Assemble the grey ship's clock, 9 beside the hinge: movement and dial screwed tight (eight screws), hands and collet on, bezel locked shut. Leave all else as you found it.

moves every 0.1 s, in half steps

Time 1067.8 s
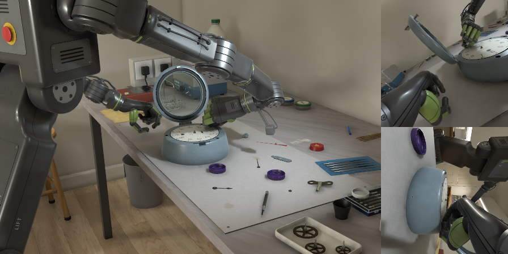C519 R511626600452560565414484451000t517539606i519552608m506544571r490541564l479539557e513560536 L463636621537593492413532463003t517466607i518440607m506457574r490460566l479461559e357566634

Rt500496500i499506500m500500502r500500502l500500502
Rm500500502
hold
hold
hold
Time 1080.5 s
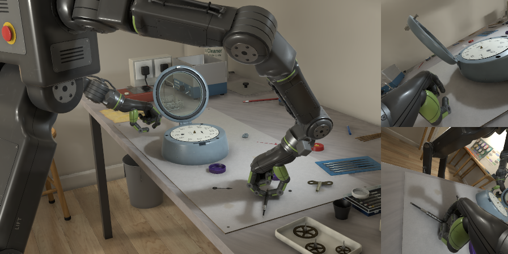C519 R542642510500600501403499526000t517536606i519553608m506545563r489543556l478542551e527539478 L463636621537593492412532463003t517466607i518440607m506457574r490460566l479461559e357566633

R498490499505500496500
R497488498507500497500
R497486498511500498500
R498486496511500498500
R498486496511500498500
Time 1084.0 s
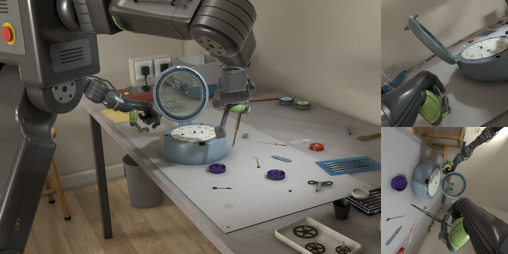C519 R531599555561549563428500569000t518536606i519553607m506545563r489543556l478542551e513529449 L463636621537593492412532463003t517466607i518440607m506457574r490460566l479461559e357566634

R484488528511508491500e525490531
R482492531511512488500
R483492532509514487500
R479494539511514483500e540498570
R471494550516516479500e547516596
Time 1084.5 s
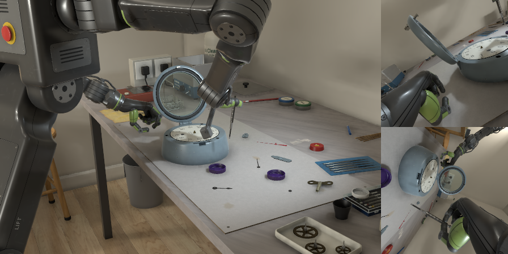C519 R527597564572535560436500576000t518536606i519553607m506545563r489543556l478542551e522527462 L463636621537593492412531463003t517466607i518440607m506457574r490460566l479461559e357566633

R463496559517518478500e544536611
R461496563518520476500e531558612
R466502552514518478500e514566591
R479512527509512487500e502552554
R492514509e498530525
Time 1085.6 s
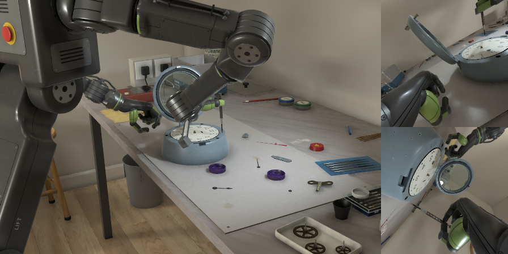C519 R520599578585513551449500586000t518536606i519553607m506545563r489543556l478542551e529542488 L463636621537593492413532463003t517466607i518440607m506457574r490460566l479461559e357566634

hold
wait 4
R490500493499500502500
R484500487495500504500e496504488
R484502487495500504500e495506482
R487502491496500502500e496508485
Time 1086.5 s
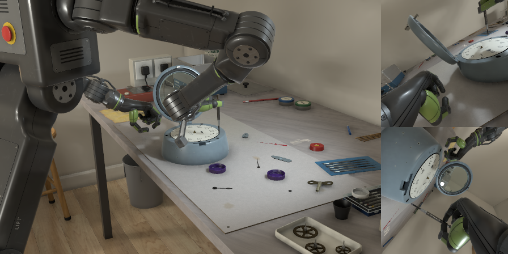C519 R517599576585516551449501586000t518536606i519553607m506545563r489543556l478542551e528542486 L463636621537593492412532463003t517466607i518440607m506457574r490460566l479461559e357566633

R492504494e498506496
R497506498
hold
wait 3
R498498499
hold
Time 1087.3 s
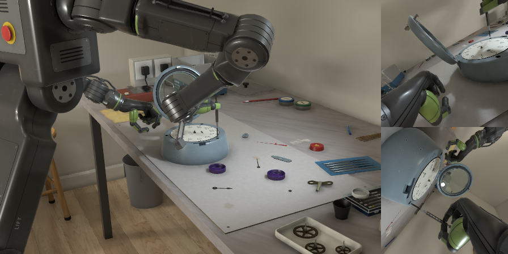C519 R517601575585517550449502586000t518536606i519553607m506545563r489543556l478542551e528544485 L463636621537593492413532463003t517466607i518440607m506457574r490460566l479461559e357566633

hold
hold
R496502499
R496508499
R498510499
R498508499
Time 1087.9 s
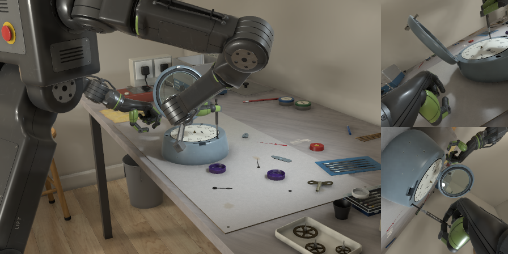C519 R517603575585517550449502586000t518536606i519553607m506545563r489543556l478542551e528545486 L463636621537593492413532463003t517466607i518440607m506457574r490460566l479461559e357566633

R498508499
R498508499
R498508499
R498508499
R498510499
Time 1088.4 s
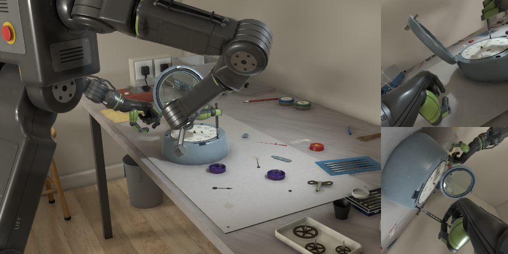C519 R517605575585517550449502586000t518536606i519553607m506545563r489543556l478542551e528546487 L463636621537593492413532463003t517466607i518440607m506457574r490460566l479461559e357566633

R498510499
R498508499
R498508499
R498508499
R497508501
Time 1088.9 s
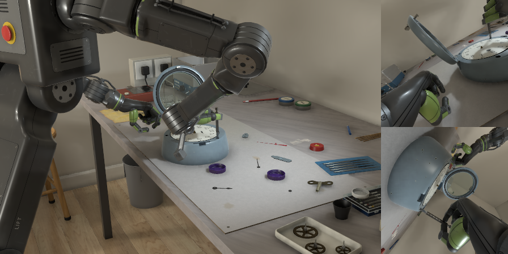C519 R517609575585517550449502586000t518536606i519553607m506545563r489543556l478542551e527548488 L463636621537593492413532463003t517466607i518440607m506457574r490460566l479461559e357566633

R497508501
R497508498
R497508498
R498510499
R498508499
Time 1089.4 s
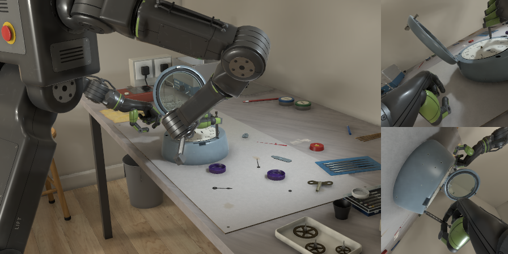C519 R517612575585517550449502586000t518536606i519553607m506545563r489543556l478542551e527550490 L463636621537593492413532463003t517466607i518440607m506457574r490460566l479461559e357566633

R498508499
R498508499e496510495
R497510501e494514491
R498510499
R498508499
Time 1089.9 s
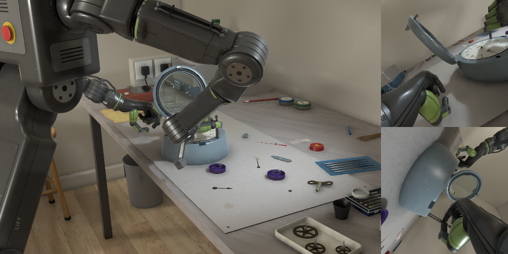C519 R517615575585517550449502586000t518536606i519553607m506545563r489543556l478542551e526552489 L463636621537593492413532463003t517466607i518440607m506457574r490460566l479461559e357566633

R498508499
R497508501
R498508499
R498508499
hold
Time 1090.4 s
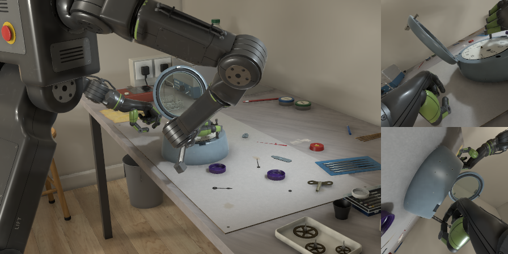C519 R517617575585517550449502586000t518536606i519553607m506545563r489543556l478542551e525554490 L463636621537593492413532463003t517466607i518440607m506457574r490460566l479461559e357566633

R498498499
hold
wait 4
Rt499504499i501495497
Rt500502500i501498499
R498496499t500499500i500501500
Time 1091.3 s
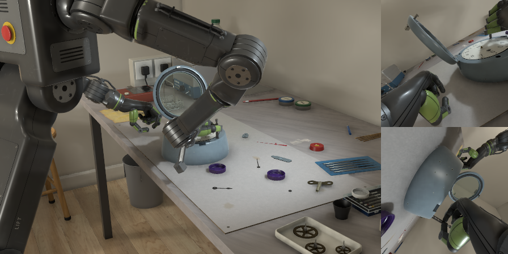C519 R517617575585517550449502586000t517536606i519553608m506545563r489543556l478542551e525554490 L463636621537593492413532463003t517466607i518440607m506457574r490460566l479461559e357566633

Rt500497500i499503500
Rt500495500i499505500
Rt500492501i499510500m500500502r500498502l500499501
Rt500496500i499509500m500498507r500498506l501498505
Rt500498500m500499508r500500505l501499503
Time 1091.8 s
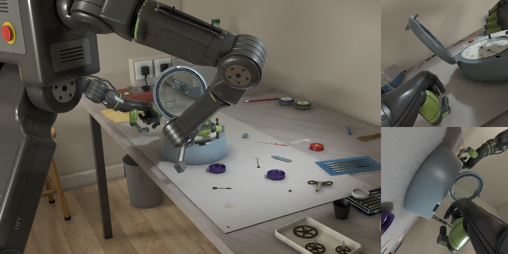C519 R517617575585517550449502586010t517529607i518563608m506544566r490541558l478541553e525554490 L463636621537593492413532463003t517466607i518440607m506457574r490460566l479461559e357566633

Rm500499507r500500503l501499505
Rm500500505r500500502l501499504
Rr500500502
Rr500500502l500500502
Rr500500502
Rr500500502l500500501
hold
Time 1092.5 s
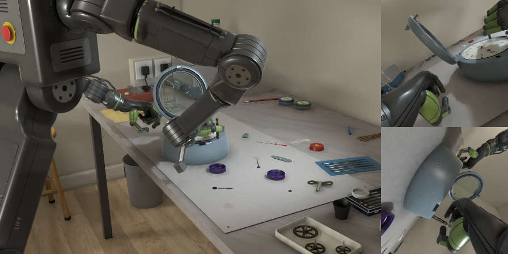C519 R517617575585517550449502586011t517529607i518565608m506543574r490541565l478539559e525554490 L463636621537593492413532463003t517466607i518440607m506457574r490460566l479461559e357566633

Rr500499501
R489494495502500501500
R478490490501500503500
R474482488497504512500
R481474489491510525500
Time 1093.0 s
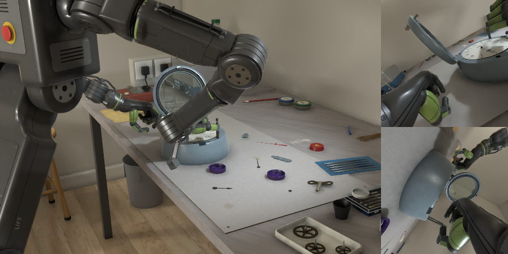C519 R513615573584524548451500587011t517529607i518565608m506543574r490540566l478539559e525554488 L463636621537593492413532463003t517466607i518440607m506457574r490460566l479461559e357566633

R489470495486514529500
R494470498484514531500
R497476501485512533500
R502480501485510533500
R502484501487510534500
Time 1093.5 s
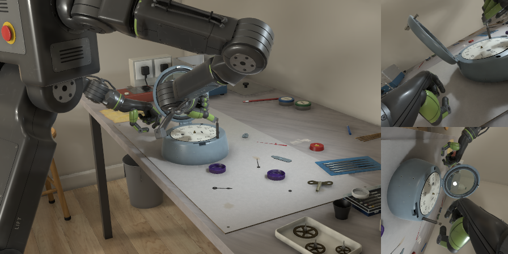C519 R512610573577554533461499592011t517529607i518565608m506543574r490540566l478539559e527545485 L463636621537593492413532463003t517466607i518440607m506457574r490460566l479461559e357566633

R502488501488510533500
R502492501491506528500e508466503
R502494501495504518500e509466511
R495498504496502514500e513460531
R492500504497500512500e517438562
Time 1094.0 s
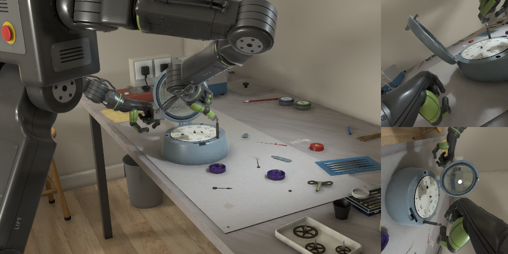C519 R511609573565571526465497594011t517529607i518565608m506543574r490540566l478539559e530536487 L463636621537593492413532463003t517466607i518440607m506457574r490460566l479461559e357566633

R504496501496502509500e516420566
R511494495497504508500e508434549
R504496493497502508500e501460524
Re502480508
hold
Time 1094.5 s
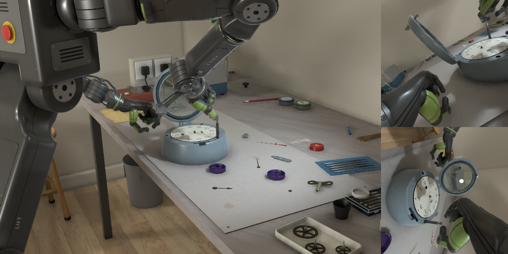C519 R512609572561576524467497594011t517529607i518565608m506543574r490540566l478539559e532522497 L463636621537593492413532463003t517466607i518440607m506457574r490460566l479461559e357566633

hold
hold
hold
hold
R498498499
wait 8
R495496504502500504500
R486494514507498507500
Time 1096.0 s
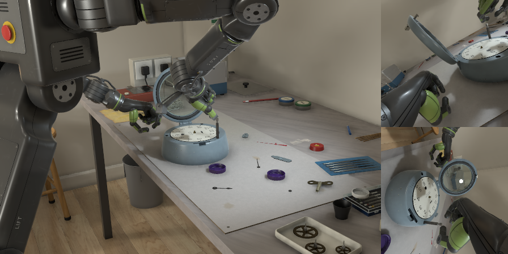C519 R512609573559577525466495594011t517529607i518565608m506543574r490540566l478539559e532522497 L463636621537593492413532463003t517466607i518440607m506457574r490460566l479461559e357566633

R473490526513494513500
R460484538517490521500
R449478548523488527500
R438470553524484533500
R432464551525480538500
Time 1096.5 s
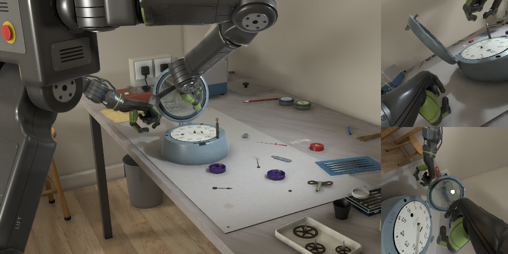C519 R498604586536582545460469586011t517529607i518565608m506543574r490540566l478539559e532526497 L463636621537593492413532463003t517466607i518440607m506457574r490460566l479461559e357566633

R427458548524476540500e498532484
R428456539519474539500e495540482
R432456529516472537500e495538482
R442460519510470536500e493538481
R452470507502470530500e493536478
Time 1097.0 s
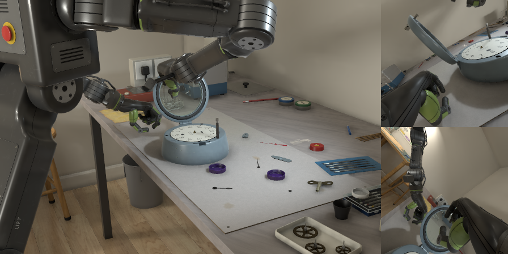C519 R479593595493580560456444570011t517529607i518565608m506543574r490540566l478539559e531535493 L463636621537593492413532463003t517466607i518440607m506457574r490460566l479461559e357566633

R469482496492474523500e491536477
R486496488484480516500e491538474
R505508482478488512500e489532476
R524516478471496504500e489526476
R543526476465504498500e488528475
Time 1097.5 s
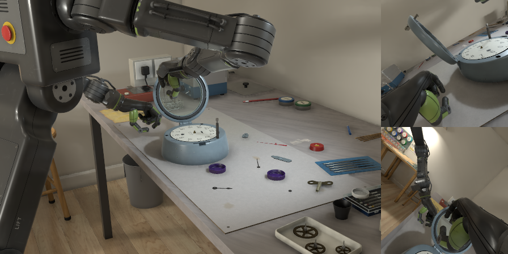C519 R480595591478588541453453575011t517529607i518565608m506543574r490540566l478539559e528543486 L463636621537593492413532463003t517466607i518440607m506457574r490460566l479461559e357566633

R560532475463514494500e489524473
R571532473465520491500e489518476
R579528471466526489500e491514477
R582524468466530489500e492512480
R579520468471532490500e492510483
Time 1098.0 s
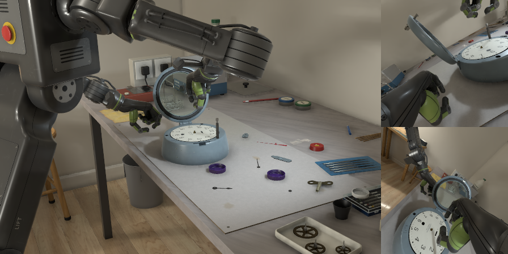C519 R502604582492599514470484594011t517529607i518565608m506543574r490540566l478539559e525548480 L463636621537593492412532463003t517466607i518440607m506457574r490460566l479461559e357566633

R570514470476532489500e494506484
R559510472481528489500e494506487
R546506478486522493500e496504492
R533502483492516494500e496504495
R516500491495508497500
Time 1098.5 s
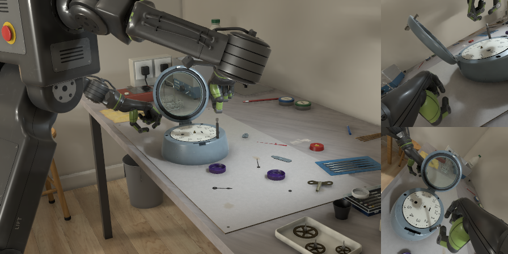C519 R516607575500600501491499600011t517529607i518565608m506543574r490540566l478539559e524549476 L463636621537593492413532463003t517466607i518440607m506457574r490460566l479461559e357566633

R502500497
hold
hold
hold
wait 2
R497518501t500502499i500498499
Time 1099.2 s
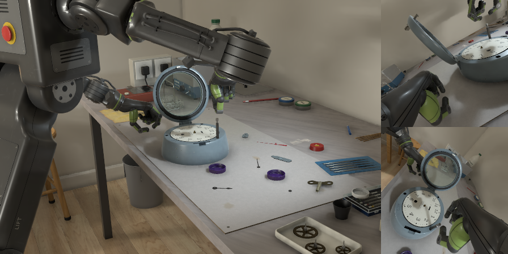C519 R516607575500600500491500600011t517529607i518565608m506543574r490540566l478539559e524550476 L463636621537593492413532463003t517466607i518440607m506457574r490460566l479461559e357566633

R496538502t501507497i501493497m500500498r500500498l501500498
R496544502t500503499i500497499m500501500r501500500l501500500
R497540501t501508497i501493497m500500498r500501498l500500498
R497540498t500498502i500502502m500500502r500500501l500500501
R498536496
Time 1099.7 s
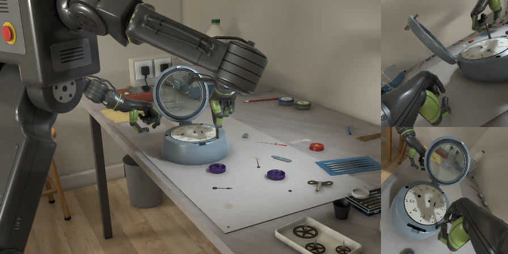C519 R516620575499600500491500600003t518534605i518560607m506543573r490540565l479539559e522554478 L463636621537593492412532463003t517466607i518440607m506457574r490460566l479461559e357566633

R498532499t499495502i499504502r500500502
R498528499501500498500
R498524499t500499500
R498518499
R498508499
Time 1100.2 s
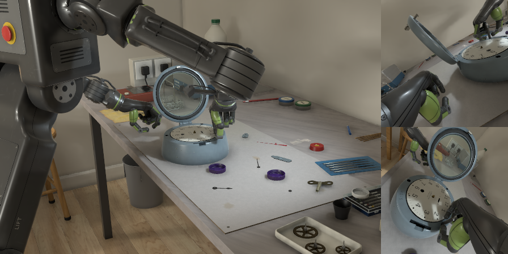C519 R516627575500600500491500600007t518531606i518563608m506543574r490540566l479539559e521558479 L463636621537593492413532463003t517466607i518440607m506457574r490460566l479461559e357566633

hold
hold
hold
hold
hold
R500498500
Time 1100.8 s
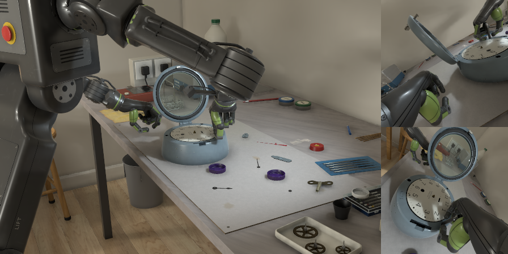C519 R516627575500600500491500600007t518531606i518563608m506543575r490540566l479539559e521558479 L463636621537593492413532463003t517466607i518440607m506457574r490460566l479461559e357566633

R502498501
hold
hold
hold
Rt500505500i501495500
hold
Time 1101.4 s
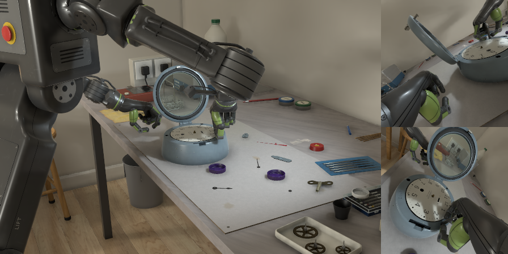C519 R516627575500600500491500600004t518533606i518560608m506543574r490540566l479539559e521558479 L463636621537593492413532463003t517466607i518440607m506457574r490460566l479461559e357566633

Ri501495500
Rt500498500i500495500
Rt500497500i500495500
Ri500495500
Rt500501499i500499499
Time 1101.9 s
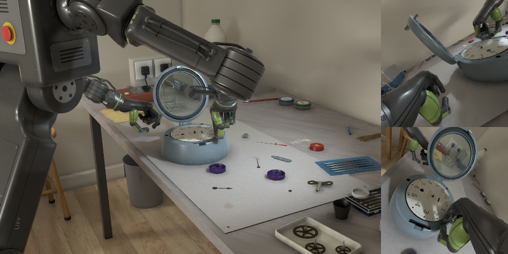C519 R516627575500600500491500600002t518532607i519553608m506543574r490540566l479539559e521558479 L463636621537593492412532463003t517466607i518440607m506457574r490460566l479461559e357566633

Rt501505498i501497498m500500498r500500499l500500499
Rt501508497i501495497m500500497r500500497l501500497
Rt500508497i501493497m500500497
Rt500508497i501493496m500500497r500500497l501500497
Rm500500497r500500497
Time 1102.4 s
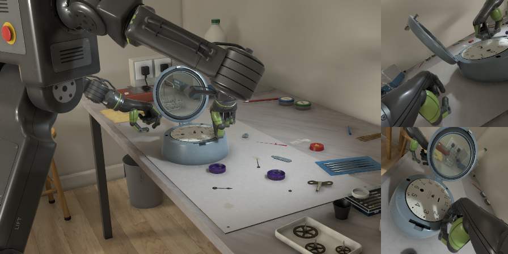C519 R516627575500600500491500600000t517535606i519553608m507543570r490540562l479539556e521558479 L463636621537593492413532463003t517466607i518440607m506457574r490460566l479461559e357566633

Rm500500497l500500498
Rm500500497r500500497l500500498
hold
Rm500500497r500501497l500501498
hold
Rm500500497r500501498l500501498
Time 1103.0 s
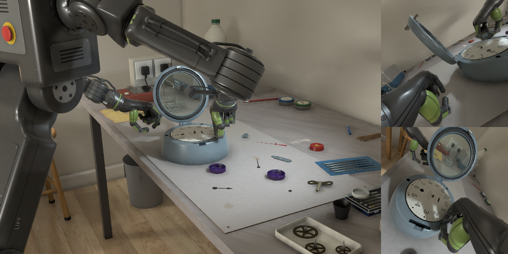C519 R516627575500600500491500600000t517535606i519553608m507544565r490541558l479540553e521558479 L463636621537593492413532463003t517466607i518440607m506457574r490460566l479461559e357566633

hold
hold
Rm500501499r499501499l500501499
R498496499t501510495i502490494
R498490499t502512494i503489493r500502499
R497482501
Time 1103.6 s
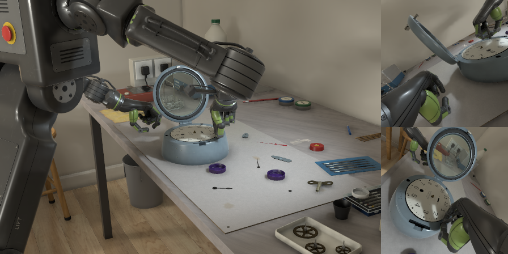C519 R516626575500600500491500600000t517535606i519553608m507545563r490543556l478542551e521558479 L463636621537593492412532463003t517466607i518440607m506457574r490460566l479461559e357566633

R497472501i503488492
R498464499
R498460499
R498462499
R497462501
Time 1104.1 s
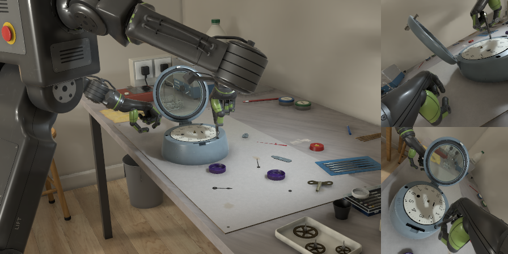C519 R516616575500600500491500600000t517535606i519553608m507545563r490543556l478542551e522554477 L463636621537593492412532463003t517466607i518440607m506457574r490460566l479461559e357566633

R498462499
R498462499
R498466499
R497480501
hold
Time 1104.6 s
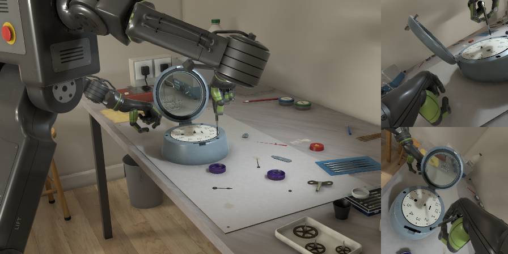C519 R516609575500600500491500600000t517535606i519553608m507545563r490543556l478542551e523551477 L463636621537593492413532463003t517466607i518440607m506457574r490460566l479461559e357566633

hold
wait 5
R493490510510470499500
R490484522519440501500
R492488533514428500500
R492494540504426501500
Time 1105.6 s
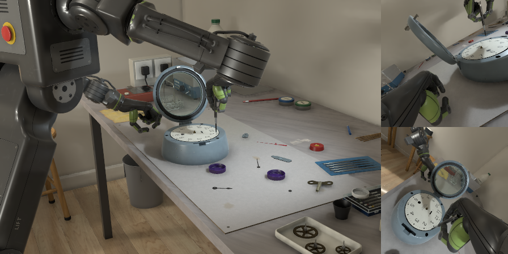C519 R515608580498600508457492590000t517535606i519553608m507545563r490543556l478542551e524552481 L463636621537593492413532463003t517466607i518440607m506457574r490460566l479461559e357566633

R492494545502422501500
R490496544502422501500
R488498543501422498500
R489498541501422498500
R492496540500422500500
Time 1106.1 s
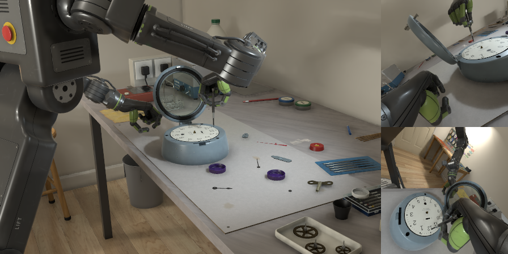C519 R513608592492600506408491538000t517535606i519553608m507545563r490543556l478542551e523558511 L463636621537593492412532463003t517466607i518440607m506457574r490460566l479461559e357566633

R492498538500426500500
R493506529499442497500
R495512518499460497500
R498508506500480500500
R500500500500494500500
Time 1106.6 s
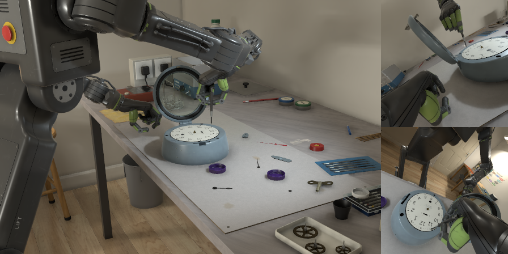C519 R512609599490600501401490492000t517535606i519553608m507545563r490543556l478542551e516555535 L463636621537593492413532463003t517466607i518440607m506457574r490460566l479461559e357566633

hold
hold
hold
hold
R499500497
R499500494
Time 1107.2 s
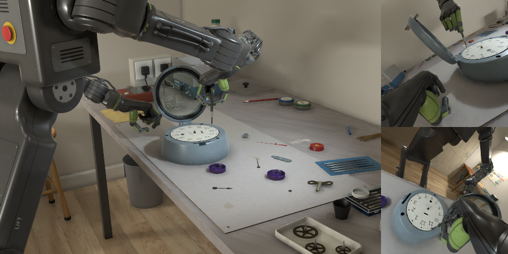C519 R512610599491600501401491492000t517535606i519553608m507545563r490543556l478542551e516555535 L463636621537593492413532463003t517466607i518440607m506457574r490460566l479461559e357566633

hold
R499498497
hold
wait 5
R497500498
hold
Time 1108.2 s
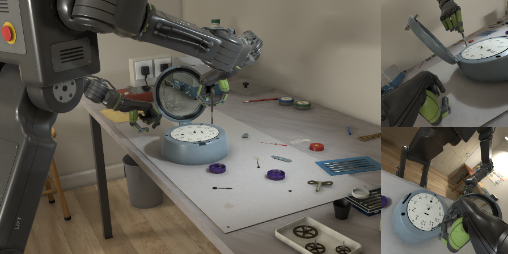C519 R512610599491600501401491492000t517535606i519553608m507545563r490543556l478542551e516555535 L463636621537593492413532463003t517466607i518440607m506457574r490460566l479461559e357566633

R499502497
hold
hold
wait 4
R497498498
hold
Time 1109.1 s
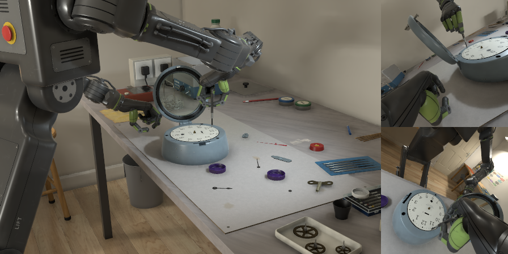C519 R512611599491600501401491492000t517535606i519553608m507545563r490543556l478542551e516556535 L463636621537593492413532463003t517466607i518440607m506457574r490460566l479461559e357566633

R497500498
hold
R498498499
R498496499
hold
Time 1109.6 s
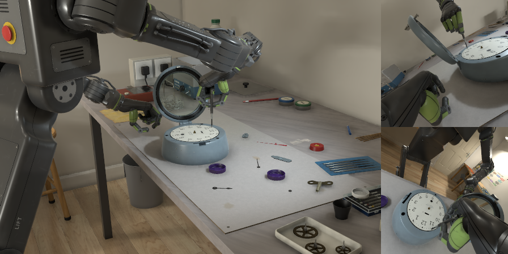C519 R512611599491600501401491492000t517535606i519553608m507545563r490543556l478542551e516556535 L463636621537593492413532463003t517466607i518440607m506457574r490460566l479461559e357566633

hold
hold
hold
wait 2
Re501492506
R497496501
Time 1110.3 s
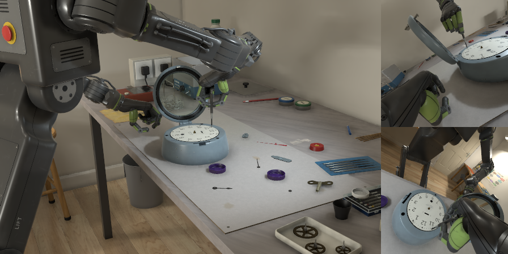C519 R512611599491600501401491492000t517535606i519553608m507545563r490543556l478542551e516555535 L463636621537593492413532463003t517466607i518440607m506457574r490460566l479461559e357566633

hold
R497498498
hold
hold
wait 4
R499494497
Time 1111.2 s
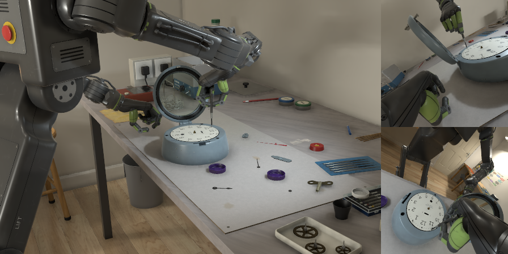C519 R512611599491600501401491492000t517535606i519553608m507545563r490543556l478542551e516555535 L463636621537593492413532463003t517466607i518440607m506457574r490460566l479461559e357566633

R499492497500506500500
R498490499500534500500
R496490499501564498500
R499492497501578498500
R499494497502582501500
